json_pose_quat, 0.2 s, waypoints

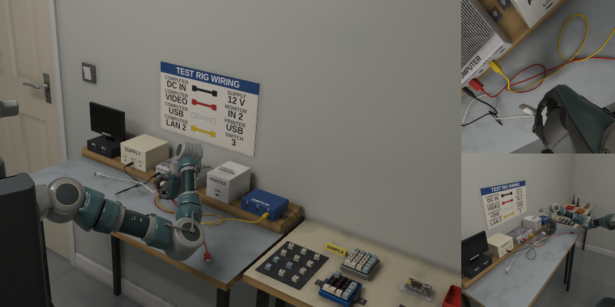R 300 -561 94, 78 47 -41, -33 -25 -91, 0, tips 16 40 106, 19 52 109, 7 45 63, -10 43 56, -22 41 51. Base. Camera -1080 165 903, 73 -55 -39, -58 -81 5
{"arm": {"position": [0.300, -0.561, 0.094], "rotation": [0.467, -0.741, 0.396, -0.275], "gripper": 0.000, "thumb": [0.016, 0.040, 0.106], "index": [0.019, 0.052, 0.109], "middle": [0.007, 0.045, 0.063], "ring": [-0.010, 0.043, 0.056], "little": [-0.022, 0.041, 0.051]}, "base": [0.000, 0.000, 0.000]}

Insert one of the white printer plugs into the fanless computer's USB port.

{"arm": {"position": [0.295, -0.569, 0.082], "rotation": [0.493, -0.667, 0.438, -0.347], "thumb": [0.023, 0.068, 0.081], "index": [0.027, 0.023, 0.080], "ring": [-0.011, 0.042, 0.057], "little": [-0.021, 0.041, 0.051]}}
